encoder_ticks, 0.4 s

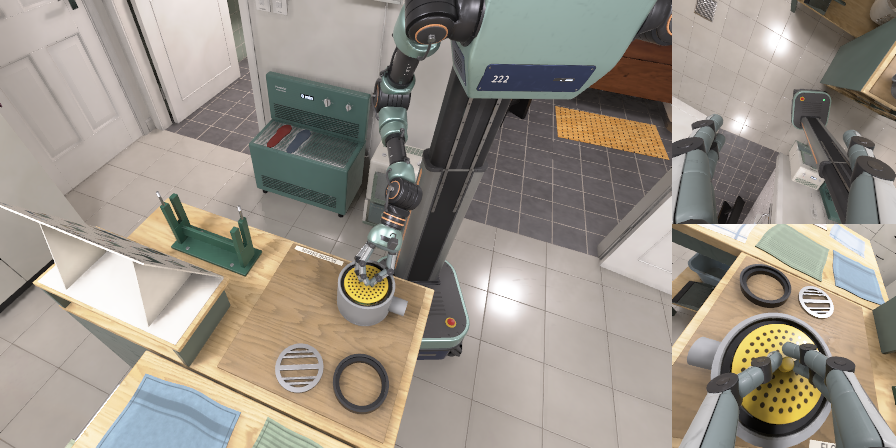R joints -36 3 114 -30 -42 110, 354 -331 129, 62 -35 -70, -14 -93 34, 4, tips 0 -10 145, 12 6 146, -12 16 147. L joints 12 121 139 -59 76 -49, 314 327 536, 0 0 -100, 0 -100 0, 126, tips 0 75 145, 12 -74 147, -12 -74 147. Torso joints 933. Camera 845 -447 915, -65 3 -76, 2 100 2
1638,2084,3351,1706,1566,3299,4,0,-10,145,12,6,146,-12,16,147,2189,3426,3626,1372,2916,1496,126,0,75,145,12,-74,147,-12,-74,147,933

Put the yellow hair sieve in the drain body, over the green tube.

1649,2077,3316,1687,1585,3313,0,0,-7,144,12,6,146,-12,12,146,2189,3425,3626,1372,2917,1496,126,0,75,145,12,-74,147,-12,-74,147,933
